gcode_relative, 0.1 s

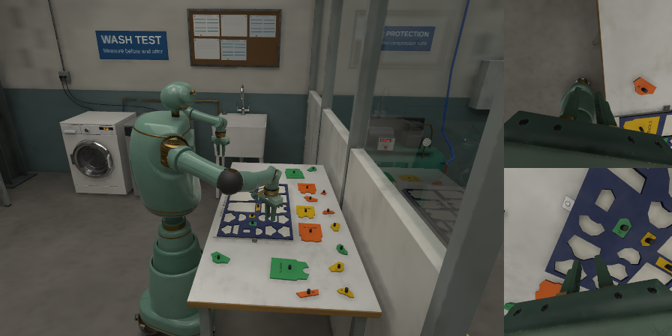R 464 -278 69, 0 1 -100, -49 87 1, 26. L 291 447 125, 0 1 -100, 82 -57 -1, 26. Base. Camera 175 -1469 827, 15 91 -39, 99 -16 1

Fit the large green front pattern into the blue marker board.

T1 G91 G1 X2.2 Y-27.3 Z0.5 A0.0 B0.2 C0.1 S25.7
